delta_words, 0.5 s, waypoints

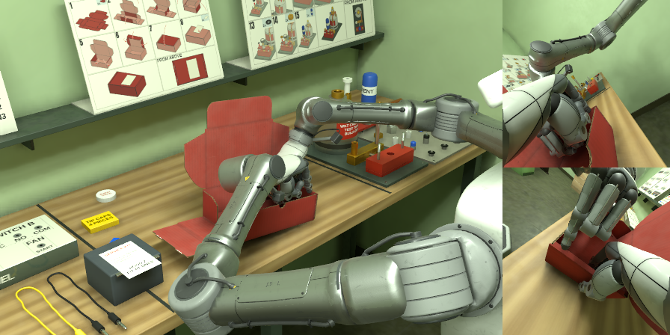R 78 754 1386, 2 100 3, -75 4 -66, 4, tips 17 41 133, 22 60 134, 6 61 133, -11 59 130. L 114 697 1318, 36 85 38, -59 53 -61, 0, tips 22 -48 87, 17 -64 138, 6 -47 81, -11 -43 72. Base. Camera 1573, -1 43 90, 100 2 0

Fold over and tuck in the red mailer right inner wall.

R left 1 down 4 tipaway 0 close 4t501533484i500483492m500495498r500494498 L up 1 away 7 tipnear 3 ccw 1 tipleft 1t500501500i504529490m500500500r500500500 B500500500
